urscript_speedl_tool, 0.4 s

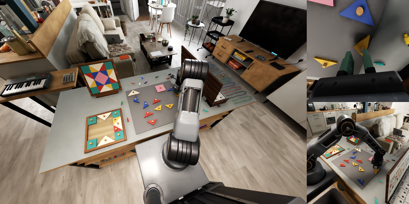R 209 673 603, -1 100 0, 76 1 65, 26. Base. Camera 736, 0 81 59, 100 0 0

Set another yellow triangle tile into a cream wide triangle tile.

speedl(in_tool([-0.007, 0.021, 0.020, -0.01, 0.00, 0.04]), a=5)
rq_move(185)
set_base([0.000, 0.000, 0.000])
